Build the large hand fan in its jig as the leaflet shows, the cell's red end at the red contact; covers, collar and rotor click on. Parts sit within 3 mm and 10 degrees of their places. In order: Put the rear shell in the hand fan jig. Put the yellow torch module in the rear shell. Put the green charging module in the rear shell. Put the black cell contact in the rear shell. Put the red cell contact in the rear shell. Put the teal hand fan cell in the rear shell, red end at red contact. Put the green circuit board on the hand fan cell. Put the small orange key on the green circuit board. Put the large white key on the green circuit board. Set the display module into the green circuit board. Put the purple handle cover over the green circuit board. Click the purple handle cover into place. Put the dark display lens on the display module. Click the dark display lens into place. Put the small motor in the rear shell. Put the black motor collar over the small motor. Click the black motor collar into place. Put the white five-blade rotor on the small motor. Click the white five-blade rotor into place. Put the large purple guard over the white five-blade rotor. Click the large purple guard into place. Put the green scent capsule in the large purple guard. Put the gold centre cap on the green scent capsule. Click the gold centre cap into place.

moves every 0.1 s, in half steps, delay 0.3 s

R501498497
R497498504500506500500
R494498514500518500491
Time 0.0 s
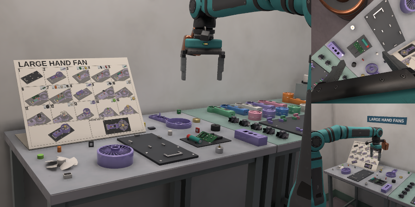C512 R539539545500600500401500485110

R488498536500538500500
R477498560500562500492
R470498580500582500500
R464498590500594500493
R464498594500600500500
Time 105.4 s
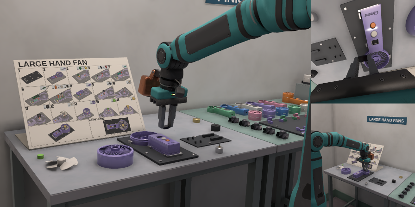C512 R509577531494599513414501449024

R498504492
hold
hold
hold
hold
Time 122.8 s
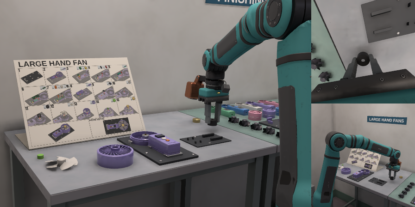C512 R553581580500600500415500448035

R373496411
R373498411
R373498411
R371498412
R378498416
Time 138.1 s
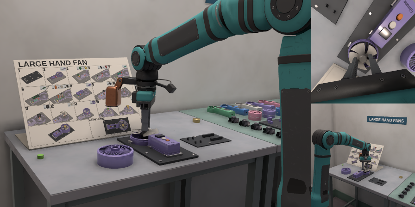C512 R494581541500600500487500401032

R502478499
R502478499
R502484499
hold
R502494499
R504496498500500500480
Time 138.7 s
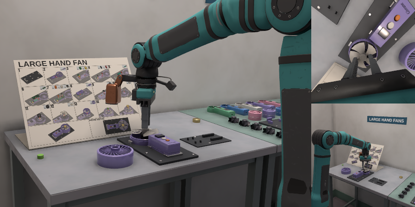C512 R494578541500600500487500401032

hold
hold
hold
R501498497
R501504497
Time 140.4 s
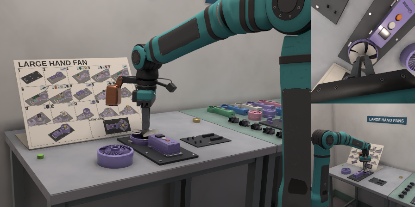C512 R494580540500600501487500401012

hold
hold
R500488496
R497476490500502500507
R487472468
R478478442501504502518
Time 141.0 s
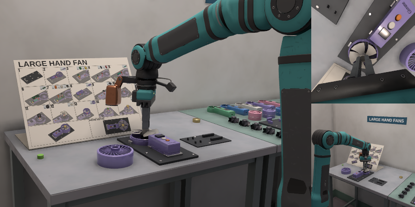C512 R494580540500600500487500401012

R463488409500506500500
R452494385500508500511
R444496369500508500500
R443496363500508500507
R444498366500508500500
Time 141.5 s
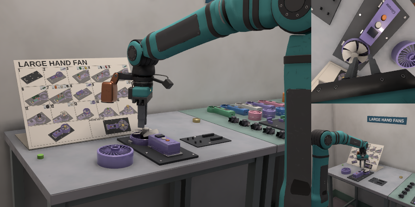C512 R489576530500600500484500401040

R448498378498508501500
R461504405499506503500
R474508434
R486510465
R493510483
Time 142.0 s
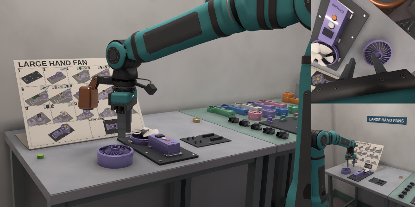C512 R477576502501600500478501402048

hold
R502502499
hold
hold
hold
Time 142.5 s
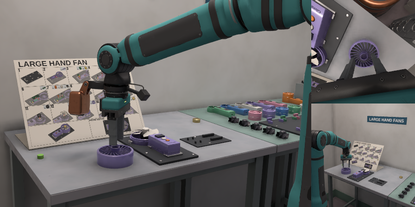C512 R474579496500600500477500403048

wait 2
R501502497500500500492
R500510496500500500487
R498516496
R498520496
R499516498
R501512497
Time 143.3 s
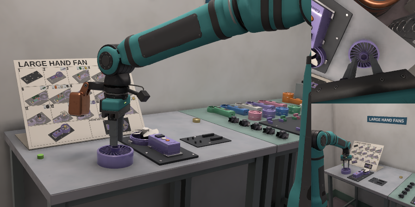C512 R474579496500600500477500403035

R504506498
R504504498
hold
hold
R501498497500500500481
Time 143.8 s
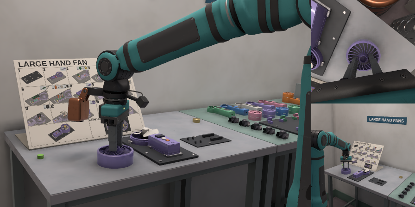C512 R474583496500600500477500403035

hold
hold
R502496499
hold
hold
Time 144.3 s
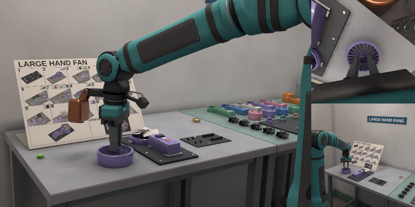C512 R474584496500600500477500403025

hold
R505484504
R509468513
R520440537
R531422563
R546420594
R555434616
R560458629
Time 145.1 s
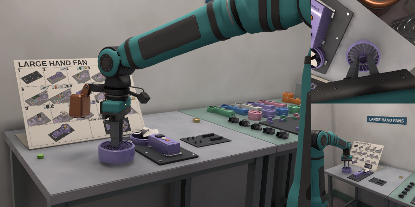C512 R476577500500600500477500403025

R561478631
R560492625
R556498613
R544504587
R531508558
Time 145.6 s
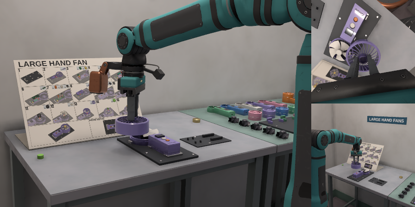C512 R487567525499600499477499403025

R516510530
R508508511
R504506503
hold
hold
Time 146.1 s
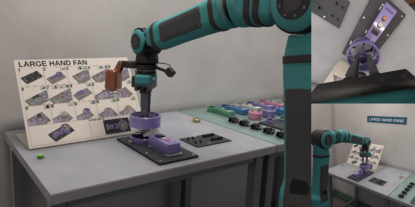C512 R494568540500600500477500403025

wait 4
R502498499
R504500498
R504502498
R504504498
R502508499
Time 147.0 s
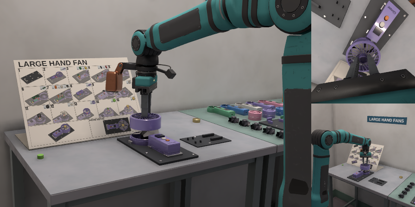C512 R494569541500600500477500403025

R502512499
R501516497
R503516496
R503516496
R504516498
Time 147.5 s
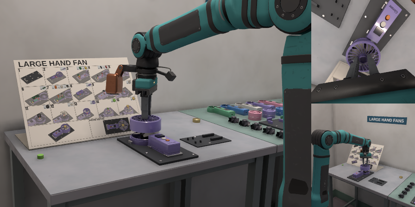C512 R494572541500600500477500403025

R502516499
R502516499
R502514499
R502512499
hold
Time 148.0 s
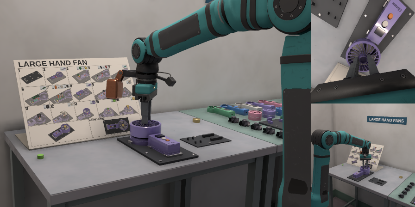C512 R494576540500600500477500403025

hold
hold
R502498499500500500510
R502498499500500500509
hold
hold
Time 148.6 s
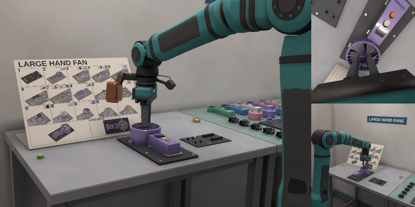C512 R494578540500600500477500403025

hold
R501486497
R501476497
R501474497
R502482499
R502490499
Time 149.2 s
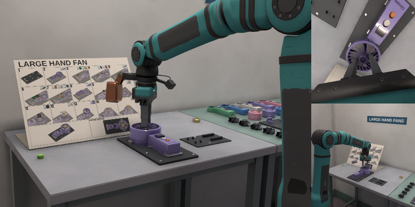C512 R494577541500600500477500403034

hold
hold
R502496499500500500480
hold
hold
hold
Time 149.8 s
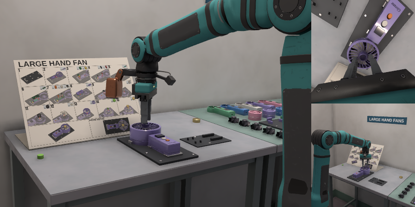C512 R494574540500600500477500403034

R502502499
R502508499
R502516499
R502522499
R503526496
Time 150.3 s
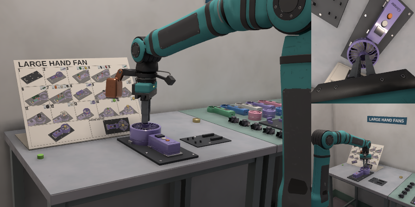C512 R494575541500600500477500403014

R503536496
R503540496
hold
R502532499
R501520497
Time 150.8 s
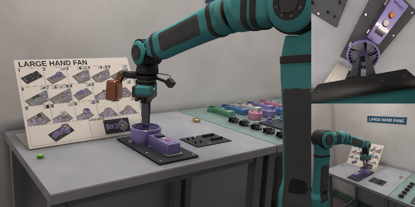C512 R494576541499600501477500403014

R501510497
R501504497
R501500497
hold
hold
hold
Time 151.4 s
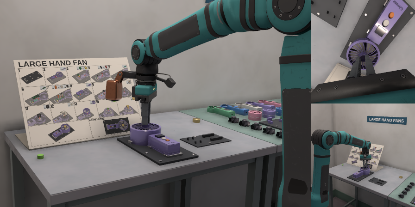C512 R494576541500600500477500403014

R500486496
R491474491500500500505
R465472478
R436480461500500500510
R402490444
R377496432500500500506
R362498424
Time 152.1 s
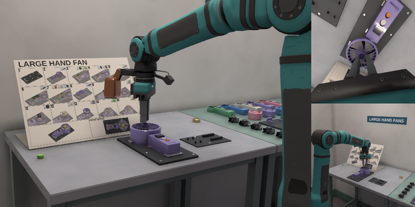C512 R492573539500600500477500403019

R356498421501500502506
R356498418
R356496418499502503504
R356502418
R356510421
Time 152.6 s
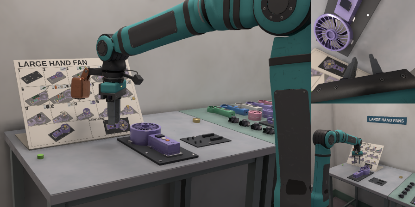C512 R463573524501600500477501403036

R361538422
R371562428
R399570443
R430560458
R463538477
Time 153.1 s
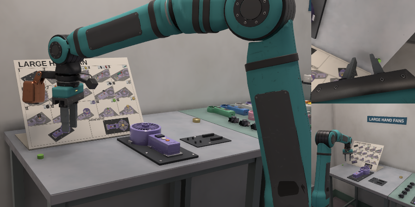C512 R432576507500600500477500403040

R485520490
R496508497
hold
hold
hold
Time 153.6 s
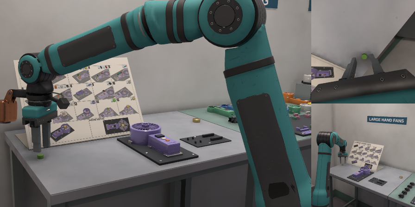C512 R420587500500600500477500403040

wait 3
R501502497500500500492
R498506496500500500487
R497512495
R498514496
R501512497
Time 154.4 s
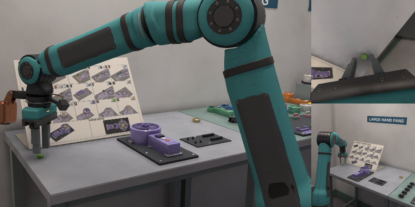C512 R420588500500600500477500403027

R502510499
hold
R501502497
hold
R501498497500500500486
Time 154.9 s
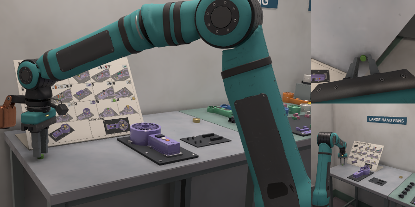C512 R420591500500600500477500403027

hold
hold
hold
hold
hold
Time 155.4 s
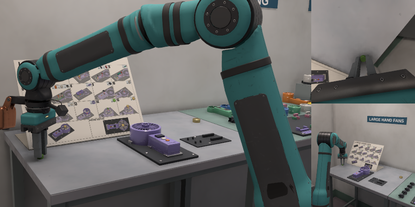C512 R419591500500600500477500403017

R509480504
R521460509
R550430525
R580410539
R610408557
R631422566
R642452574
R645476577
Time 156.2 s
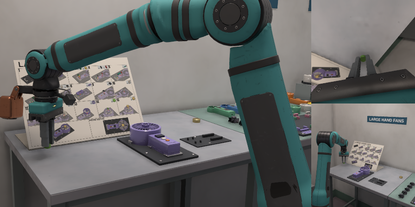C512 R426582503500600500477500403017

R645492577
R645498577
R647498576
R645498577
R640498575
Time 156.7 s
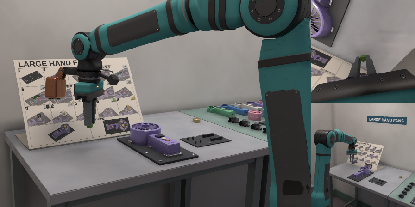C512 R455572519499600499477499403017

R630500569
R603502552
R572502537
R540504519
R518506508
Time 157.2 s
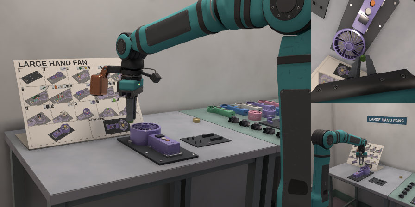C512 R488572537499600499476499403017

hold
hold
hold
hold
hold
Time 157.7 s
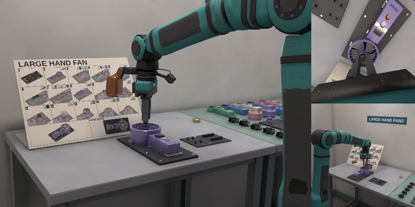C512 R494573541500600500477500403017

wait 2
R501500497
hold
R502502499
R502504499
R502506499
R504508498
R504506498
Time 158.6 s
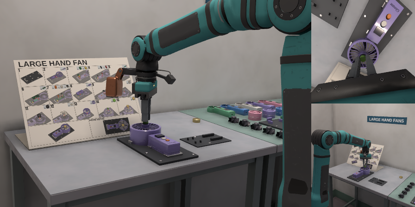C512 R494574540500600500477500403017

hold
hold
hold
R501500497
hold
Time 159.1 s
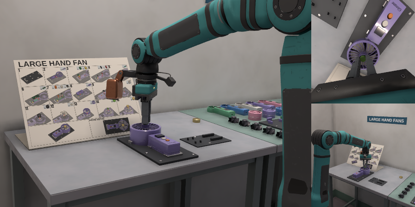C512 R494575540500600500477500403017

R502502499
R502500499500500500510
R502500499500500500506
hold
hold
R504494498
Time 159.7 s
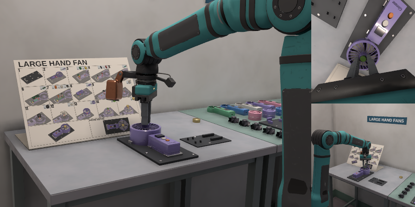C512 R494576540500600500477500403022

R505484502
R509474509500500500504
R525472530
R545480558502500499506
R570488589
R588494614500500500506
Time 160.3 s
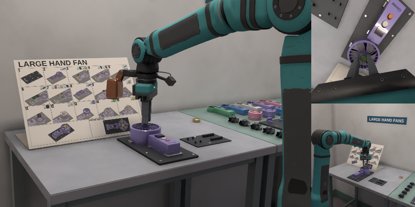C512 R495574541500600500477500403027

R596496628
R598498632500500500507
R596498632
R595498631502500499506
R591498628
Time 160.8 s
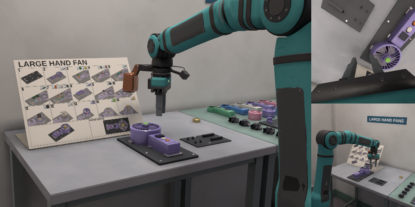C512 R511572563500600499477499403046

R588500626
R584504623
R578514621
R573538615
R564562602502500499503
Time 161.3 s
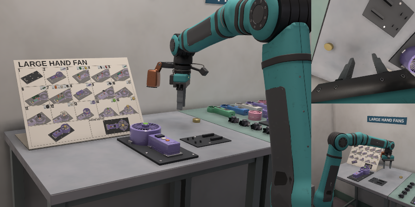C512 R528572588500600499477499403052

R549568578
R533556553
R519534526
R507518510
hold
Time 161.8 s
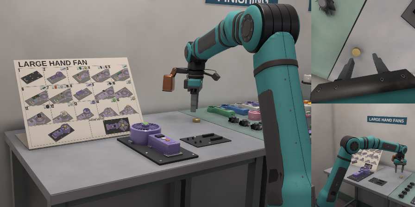C512 R544583614500600499477499403055

hold
hold
R501498497
hold
hold
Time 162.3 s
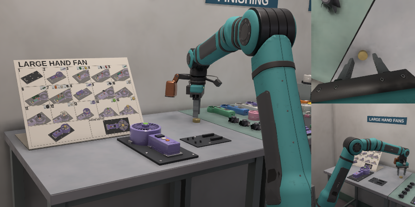C512 R545586616500600500477500403055

hold
R502504499500500500491
R503512501500500500486
R504520500
R502524499
R501520497
R501516497
R502508499
R502504499
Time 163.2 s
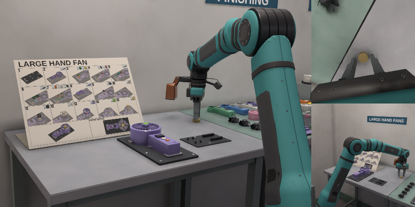C512 R546590616500600500477500403041

hold
R499498498500500500481
hold
hold
hold
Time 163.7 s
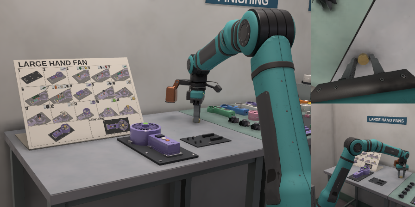C512 R546592616500600500477500403040

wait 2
R502482492
R503462480
R501432452
R498410424
R491408394
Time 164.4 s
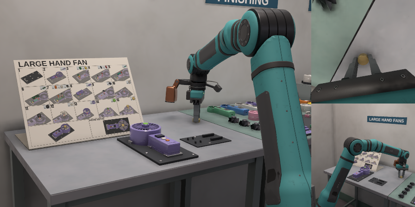C512 R546590615500600500477500403031

R481420376
R468448368
R453474366
R441490368
R427496371
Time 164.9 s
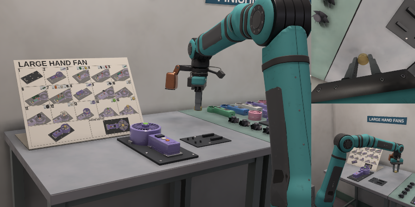C512 R543573594500600501477501403031

R412498374
R401498378
R387498381
R374498384
R366498390
